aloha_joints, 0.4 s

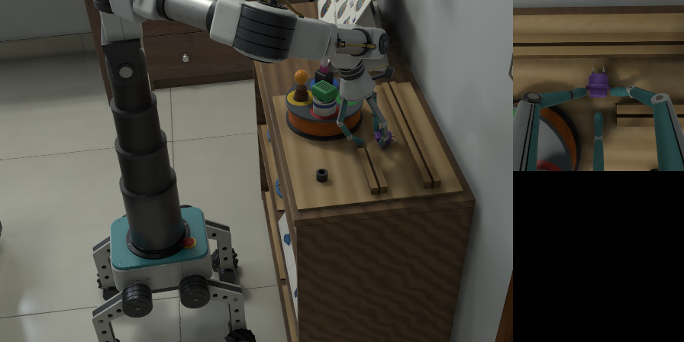R joints 94 51 -121 93 -103 51 -7, 580 -261 35, 28 0 -96, -53 -84 -15, 46, tips 0 -29 199, 25 15 200, -25 15 199. Torso joints 447. Base. Camera 113 -1674 1174, 9 76 -64, 99 -16 -5
[1.648, 0.884, -2.115, 1.628, -1.805, 0.884, -0.120, 0.26, 0.000, -0.029, 0.199, 0.025, 0.015, 0.200, -0.025, 0.015, 0.199, 0.447, 0.000, 0.000, 0.000]

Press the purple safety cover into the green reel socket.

[1.645, 0.883, -2.115, 1.627, -1.809, 0.880, -0.118, 0.19, 0.000, -0.021, 0.199, 0.017, 0.011, 0.200, -0.018, 0.011, 0.199, 0.447, 0.000, 0.000, 0.000]
